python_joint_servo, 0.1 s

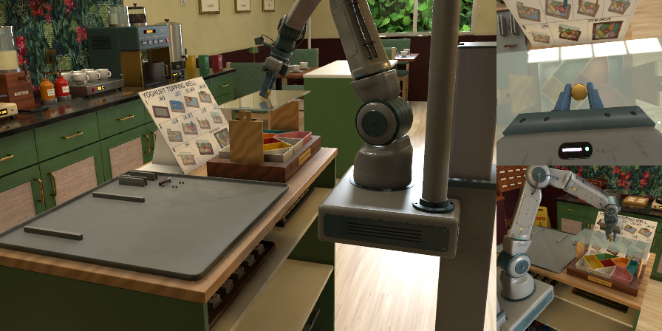R joints 14 18 -33 104 37 50 -67, 494 -302 241, 41 2 -91, 2 -100 -2, 29. Torso joints 537. Base. Camera -136 1302 493, 38 -88 -28, -92 -39 -4
arm.servo_j([0.251, 0.309, -0.582, 1.816, 0.642, 0.874, -1.173])
arm.gripper.move(0.029)
torso.move(0.537)
base.move(0.000, 0.000, 0.000)

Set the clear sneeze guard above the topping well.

arm.servo_j([0.255, 0.310, -0.580, 1.819, 0.647, 0.876, -1.176])
arm.gripper.move(0.017)
